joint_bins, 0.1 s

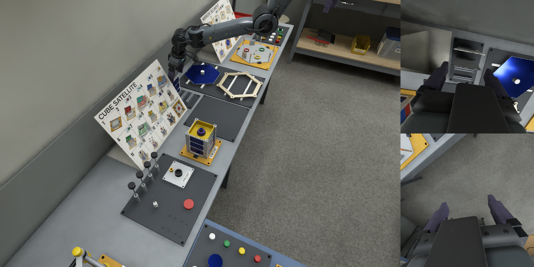R joints -18 102 -44 129 -29 -22 112, 170 -440 278, 0 0 -100, 0 -100 0, 94. L joints 15 10 40 61 -4 -68 -17, 461 558 140, 19 8 -98, 35 -94 0, 86. Torso joints 769. Base. Camera -346 1177 862, 46 -46 -76, -70 -71 0

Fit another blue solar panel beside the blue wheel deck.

128 128 128 128 128 128 128 255 130 129 130 120 125 134 126 235 128 128 128 128
